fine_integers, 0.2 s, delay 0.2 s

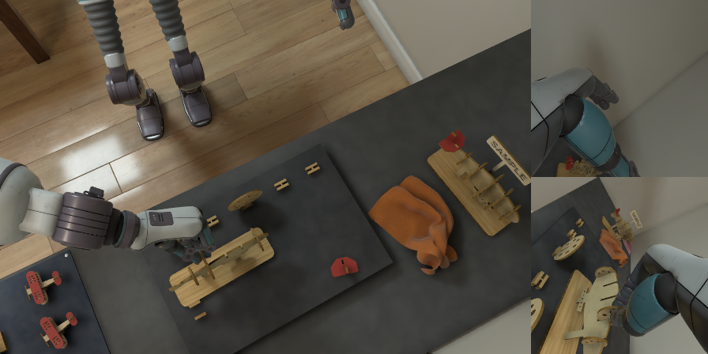R 787 35 971, 48 20 -85, -10 98 18, 0, tips 22 46 153, 25 65 155, 9 56 79. L 567 404 1357, 90 37 -23, 38 -93 0, 119, tips 21 13 152, 30 -130 154, 6 -130 154. Camera 965 112 1984, -28 8 -96, 29 96 0
78664,3521,97057,-724,26165,2689,0,2172,4620,15253,2523,6522,15510,881,5555,7863,56663,40359,135730,-22481,-4426,-17793,11900,2138,1350,15194,2994,-12956,15361,581,-13006,15449

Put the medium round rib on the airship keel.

78686,3419,95241,-820,26246,2761,30,2360,5506,14971,2692,5563,15166,884,5558,7854,56674,40339,135731,-22481,-4423,-17793,11900,2133,1348,15194,2996,-12955,15362,581,-13005,15449
